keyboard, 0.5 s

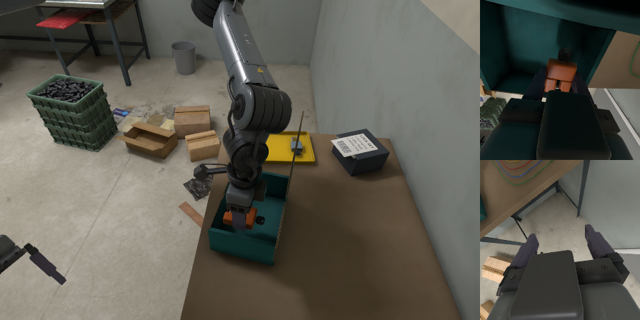R -360 534 183, 60 71 -37, -55 3 -84, 94. L 10 557 388, -1 100 0, -27 0 -96, 52. Base. Camera 651, 0 70 71, 100 -1 0

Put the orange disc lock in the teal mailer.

L> f62 x10
